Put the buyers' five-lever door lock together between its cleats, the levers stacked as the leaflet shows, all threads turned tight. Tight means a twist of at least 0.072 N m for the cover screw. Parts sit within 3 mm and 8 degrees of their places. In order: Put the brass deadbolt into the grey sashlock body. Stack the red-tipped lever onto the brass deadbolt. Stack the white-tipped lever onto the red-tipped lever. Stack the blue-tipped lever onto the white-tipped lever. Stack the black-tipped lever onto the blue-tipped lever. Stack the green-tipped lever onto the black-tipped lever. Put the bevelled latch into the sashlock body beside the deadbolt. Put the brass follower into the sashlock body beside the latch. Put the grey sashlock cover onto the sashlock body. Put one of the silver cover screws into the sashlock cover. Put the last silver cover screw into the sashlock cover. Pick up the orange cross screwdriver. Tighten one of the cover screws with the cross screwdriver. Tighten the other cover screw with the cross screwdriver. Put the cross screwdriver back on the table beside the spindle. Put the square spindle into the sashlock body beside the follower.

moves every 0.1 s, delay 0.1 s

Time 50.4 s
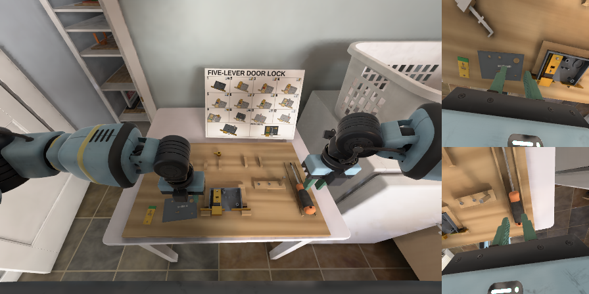C548 R568607309500600500600500500026e629532268 L467618301501600501600500497036e389551286 E500548

L444500487499502501500
L449502488500502500500e458492461
L463505491500501500500
L479508495
L491510498
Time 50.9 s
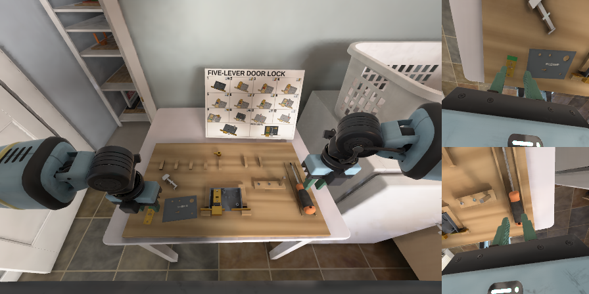C548 R568607309500600500600500500026e629532268 L443619295501600501600499495036e372549271 E500548

L498508500
L500505500
hold
L500500500
hold
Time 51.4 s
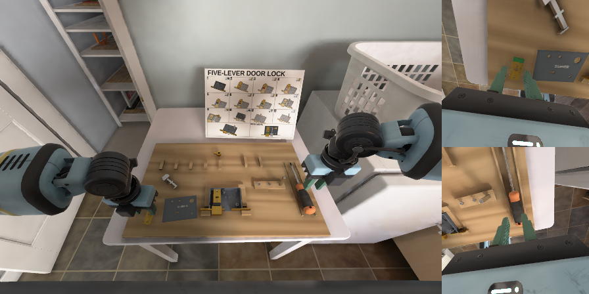C548 R568608309500600500600500500026e629532268 L441622295500600500600500495036e370550269 E500548

L500501500
L501507499
L502513498
L502514499
L501512499
L500507499
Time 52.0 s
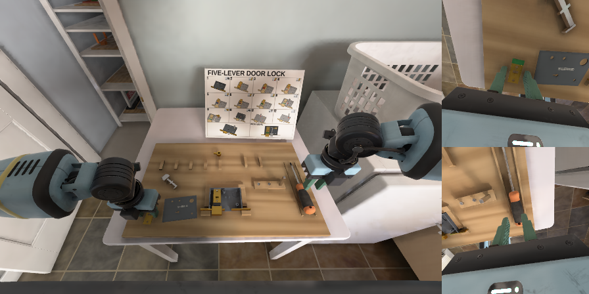C548 R568608309500600500600500500026e629532268 L442628294500600500600500495036e371553269 E500548

hold
L500502500500500500477
hold
hold
hold
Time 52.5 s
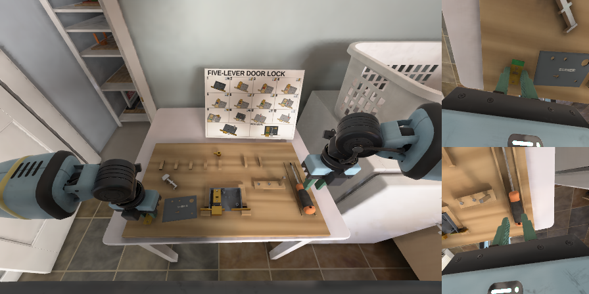C548 R568608309500600500600500500026e629532268 L442628294500600500600500495023e371553270 E500548

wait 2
L499493499
L500483500500501500500
L503477501500505500500
L507478502500511501500
L516487504500525500500e511490515
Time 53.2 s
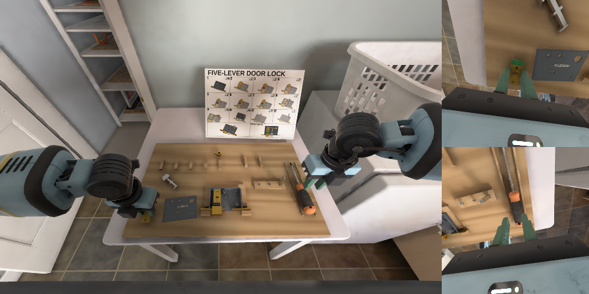C548 R568607309500600500600500500026e629532268 L442621294500600500599500490023e371550270 E500548

L524495506499538500500
L528499507500546501500
L529500507500549500500
L530500507500549500500e526496523
L530500508500549500500e527495522
